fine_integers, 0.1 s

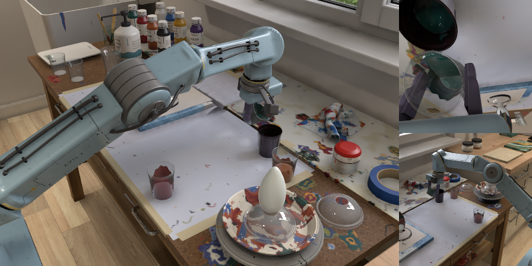R 743 20 99, 1 15 -99, -100 0 -1, 54. Base. Camera 166 -647 604, 45 71 -54, 84 -55 -2
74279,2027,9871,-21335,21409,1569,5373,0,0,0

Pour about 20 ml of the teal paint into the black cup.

74316,2436,9585,-22169,22237,-83,4970,1,7,0
